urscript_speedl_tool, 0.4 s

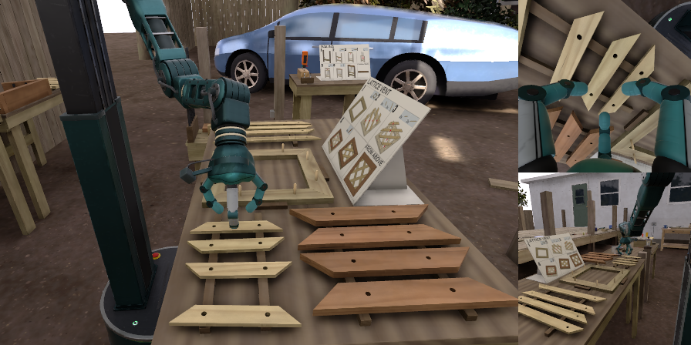R -56 381 564, 0 100 0, -6 0 100, 56, tips 0 -36 142, 32 18 141, -32 18 141. Base. Camera 1321, -1 45 90, 100 1 0

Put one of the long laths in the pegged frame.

speedl(in_tool([0.001, 0.000, 0.048, 0.00, 0.00, 0.00]), a=5)
rq_move(157)
set_thumb([0.000, 0.000, 0.000])
set_index([0.000, 0.000, 0.000])
set_middle([0.000, 0.000, 0.000])
set_base([0.000, 0.000, 0.000])
